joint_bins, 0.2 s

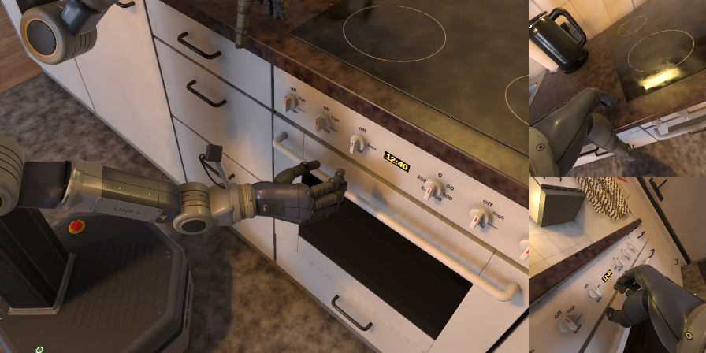R joints -16 11 5 44 6 35 70, 596 -76 777, 71 69 -15, 70 -68 20, 37, tips 15 20 124, 21 73 125, 4 73 125, -12 74 122, -27 76 109. L joints -54 31 39 101 -48 -97 52, 490 126 935, 8 -11 -99, -62 -79 4, 96, tips 15 12 123, 21 -106 124, 4 -106 125, -13 -107 122, -28 -104 102. Torso joints 603. Camera 499 -604 1386, -1 65 -76, 100 -1 -2

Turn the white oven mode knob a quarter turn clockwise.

133 139 124 110 119 154 142 100 128 128 128 128 128 128 128 128 128 128 128 128 128 128 128 128 128 128 128 128 128 128 255 128 128 128 128 128 128 128 128 128 128 128 128 128 128 128 128
